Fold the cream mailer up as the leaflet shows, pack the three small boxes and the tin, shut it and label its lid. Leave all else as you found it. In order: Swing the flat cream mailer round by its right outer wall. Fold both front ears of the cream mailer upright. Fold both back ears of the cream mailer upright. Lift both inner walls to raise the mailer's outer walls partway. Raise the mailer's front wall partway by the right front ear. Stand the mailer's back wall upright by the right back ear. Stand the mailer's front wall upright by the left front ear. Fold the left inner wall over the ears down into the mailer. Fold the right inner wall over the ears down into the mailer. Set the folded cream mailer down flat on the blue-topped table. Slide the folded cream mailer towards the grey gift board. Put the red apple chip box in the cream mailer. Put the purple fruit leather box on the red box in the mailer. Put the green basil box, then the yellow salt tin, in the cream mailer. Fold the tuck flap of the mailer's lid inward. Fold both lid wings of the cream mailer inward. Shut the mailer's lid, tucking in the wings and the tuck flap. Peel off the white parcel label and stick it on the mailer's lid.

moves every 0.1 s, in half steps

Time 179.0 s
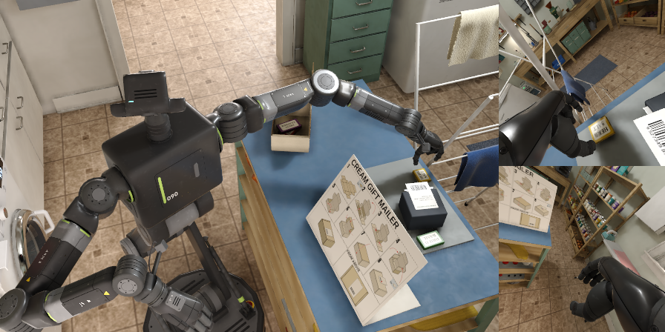C547 R455791390510599501593491465044t515518624i521576625m504576626r488577622l473579609e354775388 L643833558499600500403499476041t515492624i515415625m506457574r490460566l479461560e546759571

hold
hold
hold
hold
hold
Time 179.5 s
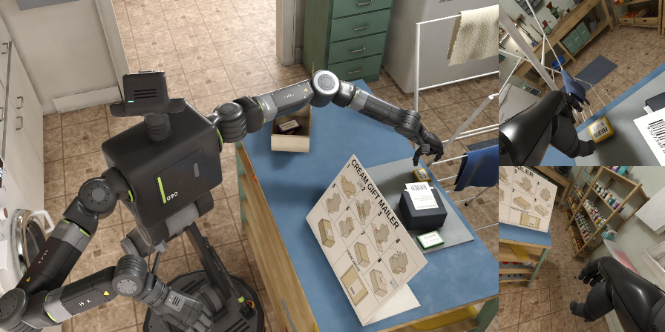C547 R454791390510599501593491465044t515518624i521576625m504576626r488577622l473579609e354775388 L643833558500600500403500476041t515492624i515415625m506457574r490460566l479461560e546759571

L499498496
L498496494
hold
hold
hold
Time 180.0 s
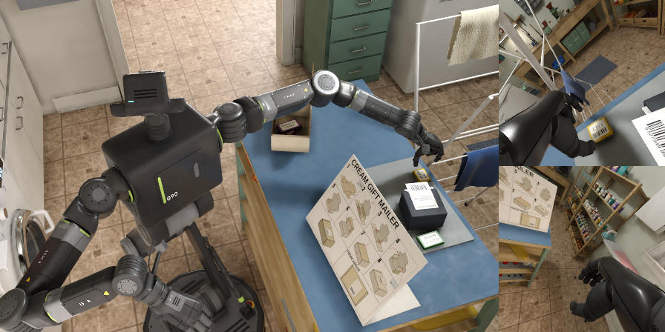C547 R454791390510599501593491465044t515518624i521576625m504576626r488577622l473579609e354775388 L643833557500600500403500476041t515492624i515415625m506457574r490460566l479461560e546759571

L499522498
L498546497
L496560495500502500500
L498562497
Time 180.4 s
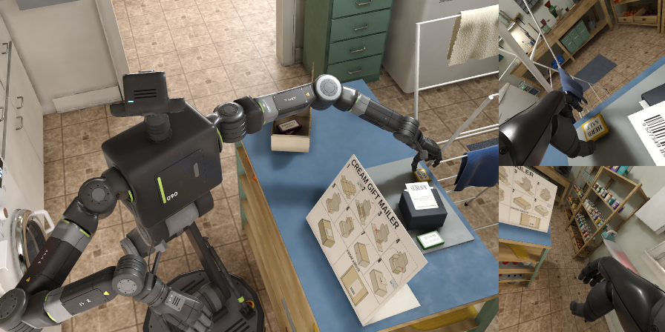C547 R454791390510599501593491465044t515518624i521576625m504576626r488577622l473579609e354775388 L642841557500600500403500477041t515492624i515415625m506457574r490460566l479461560e548761567

L498554497
L498542497t500498500i500504500
L497522500t500496500i500506500
hold
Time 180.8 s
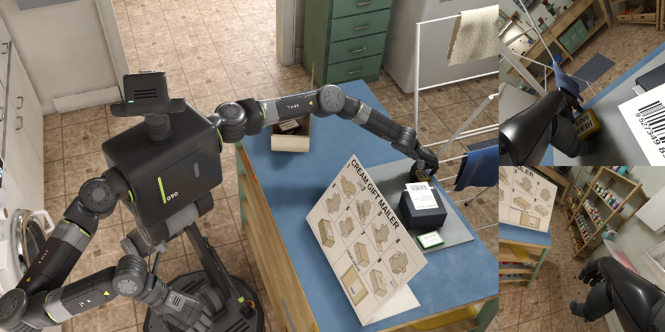C547 R454791390510599501593491465044t515518624i521576625m504576626r488577622l473579609e354775388 L642851557500600500403500477039t515491624i515418625m506457574r490460566l479461560e550766563

Lt500496500i500505500
Lt500496500i500505500
Lt500496500i500505500
Lt500496500i500504500
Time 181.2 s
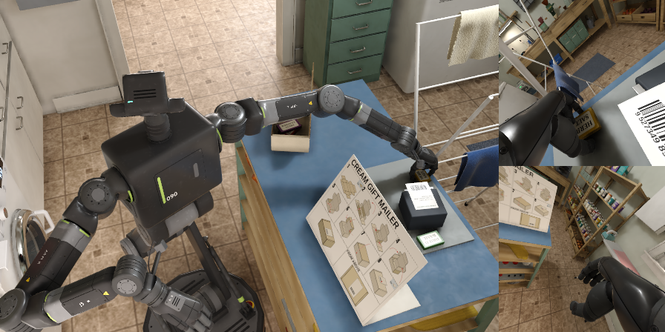C547 R454791390510599501593491465044t515518624i521576625m504576626r488577622l473579609e354775388 L642851557500600500403500477034t515489624i515423625m506457574r490460566l479461560e550766563

Lt500495500i500499500
Li500499500
Lt500495500
Lt500495500
Lt500495500
Lt500495500
Lt500495500
Lt500495500
Lt500495500
Lt500495500
Lt500495500
Lt500494500
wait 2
Lt500494499
